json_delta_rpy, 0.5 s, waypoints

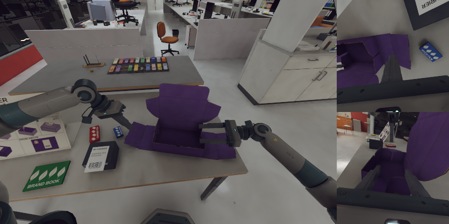R 524 -111 863, 1 98 -22, 100 -1 4, 76. L 499 253 891, 14 -39 -91, 7 92 -38, 0. Base. Head 7 44. Camera 130 12 1384, 71 9 -70, 12 -99 0

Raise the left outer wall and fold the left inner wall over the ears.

{"right": {"position": {"x": 1.5, "y": 0.7, "z": -14.2}, "rotation": {"roll": -1.4, "pitch": 0.6, "yaw": -0.1}, "grip": 0.61}, "left": {"position": {"x": 3.9, "y": 65.7, "z": -19.2}, "rotation": {"roll": -2.9, "pitch": 7.1, "yaw": -0.3}}, "base": {"forward": -0.2, "left": -0.1, "turn_left": 0.0}}
